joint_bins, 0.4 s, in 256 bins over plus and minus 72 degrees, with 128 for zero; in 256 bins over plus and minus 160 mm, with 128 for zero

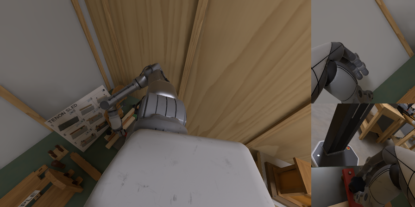R joints 14 77 -43 110 106 -69 -99, 368 -419 903, 0 -1 -100, -49 87 -1, 23, tips 15 30 134, 27 73 136, 6 65 134, -11 47 60. L joints 44 48 -40 118 38 -55 35, 693 117 1202, 33 -23 -91, -75 52 -41, 32, tips 15 -27 134, 25 -75 135, 7 -74 135, -11 -75 131. Torso joints 891. Base. Head -81 46. Camera 69 -81 1591, 11 -69 -72, -99 -16 0

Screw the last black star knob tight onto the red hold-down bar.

107 142 132 141 123 186 184 18 127 125 130 128 130 129 128 130 129 128 128 128 128 128 128 128 128 128 128 78 128 128 128 128 128 128 128 128 128 128 128 128 127 128 128 128 128 128
